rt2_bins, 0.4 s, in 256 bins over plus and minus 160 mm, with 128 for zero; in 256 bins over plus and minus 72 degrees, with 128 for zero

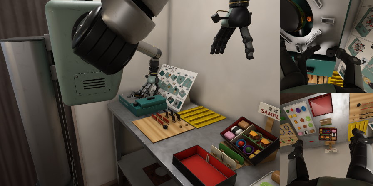R 547 -100 1335, 0 0 -100, 0 100 0, 126, tips 0 -75 145, 23 74 147, 0 74 147, -23 74 147. L 530 594 942, -7 -1 -100, 99 14 -7, 34, tips 0 27 145, 23 -102 129, 0 -24 146, -23 -102 130. Base. Camera 8 -621 1432, 31 89 -34, 94 -34 -3

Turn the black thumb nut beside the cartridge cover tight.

0 129 127 128 128 128 128 0 128 128 128 128 128 128 128 128 128 128 128 128 142 108 127 128 128 128 194 128 126 128 128 128 128 128 128 128 128 128 128 128 128 128
